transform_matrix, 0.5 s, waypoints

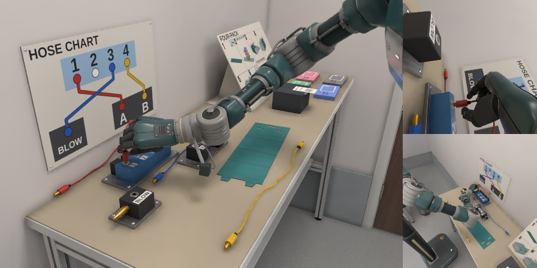R 624 -70 81, 79 -22 -57, 53 72 45, 10, tips 15 30 124, 15 65 125, 6 44 73, -10 41 65, -22 39 59. Base. Camera 232 612 488, 26 -87 -43, -96 -29 0
matrix: -0.315 0.526 0.790 0.624 0.652 0.725 -0.222 -0.070 -0.689 0.446 -0.571 0.081; gripper: 0.010; thumb: 0.015 0.030 0.124; index: 0.015 0.065 0.125; middle: 0.006 0.044 0.073; ring: -0.010 0.041 0.065; little: -0.022 0.039 0.059
base: 0.000 0.000 0.000

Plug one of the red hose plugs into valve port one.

matrix: -0.314 0.525 0.791 0.624 0.651 0.726 -0.224 -0.072 -0.692 0.444 -0.570 0.082; gripper: 0.004; thumb: 0.015 0.034 0.124; index: 0.016 0.060 0.125; middle: 0.006 0.043 0.074; ring: -0.010 0.040 0.066; little: -0.022 0.040 0.059
